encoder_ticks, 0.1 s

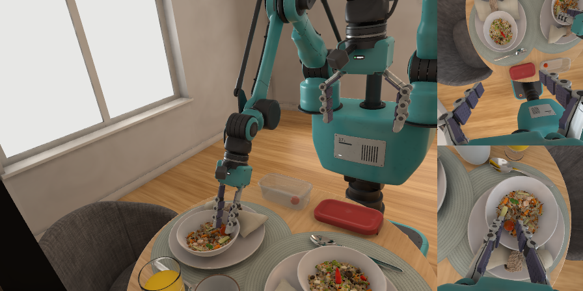R joints -5 49 144 -4 64 3, 703 -135 817, 43 -2 -90, 4 -100 4, 28. L joints -3 19 103 0 90 3, 567 147 1082, 0 0 -100, 0 -100 0, 116. Torso joints 135. Camera 1150 330 1328, -65 -64 -41, -65 75 -14
1992,2608,3683,2005,2779,2081,28,2010,2267,3224,2048,3071,2086,116,135

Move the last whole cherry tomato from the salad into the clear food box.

1991,2617,3687,2005,2780,2081,28,2010,2267,3224,2048,3071,2086,116,135
